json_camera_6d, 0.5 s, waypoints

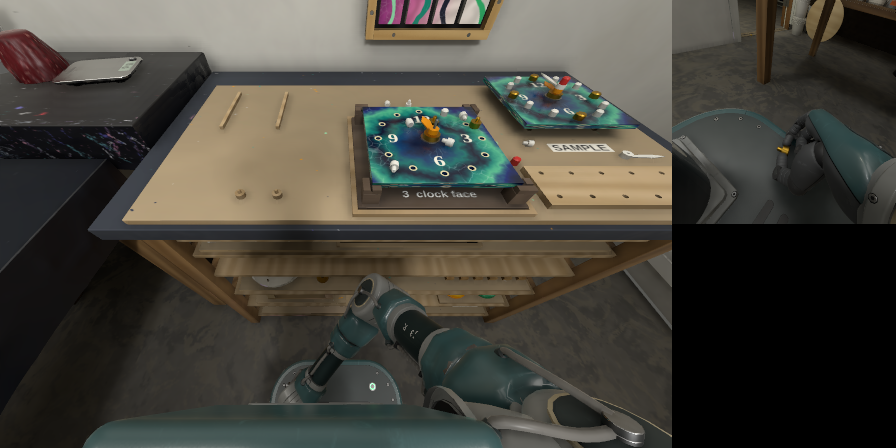R -159 621 589, 14 86 49, -95 26 -19, 4, tips 18 32 107, 18 59 108, 6 44 64, -9 41 58, -21 40 52. Base. Head 0 54. Camera 1083, 0 -59 -81
{"arm": {"position": [-0.159, 0.621, 0.589], "rotation": [0.287, 0.438, -0.852, -0.948, 0.259, -0.186], "gripper": 0.004, "thumb": [0.018, 0.032, 0.107], "index": [0.018, 0.059, 0.108], "middle": [0.006, 0.044, 0.064], "ring": [-0.009, 0.041, 0.058], "little": [-0.021, 0.040, 0.052]}, "base": [0.000, 0.000, 0.000], "head": [-0.001, 0.941]}

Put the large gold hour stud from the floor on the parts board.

{"arm": {"position": [-0.158, 0.617, 0.584], "rotation": [0.287, 0.438, -0.852, -0.948, 0.259, -0.186], "gripper": 0.000, "thumb": [0.018, 0.036, 0.104], "index": [0.019, 0.053, 0.106], "middle": [0.006, 0.045, 0.062], "ring": [-0.010, 0.042, 0.057], "little": [-0.022, 0.042, 0.051]}, "base": [0.000, 0.000, 0.000], "head": [0.000, 0.941]}
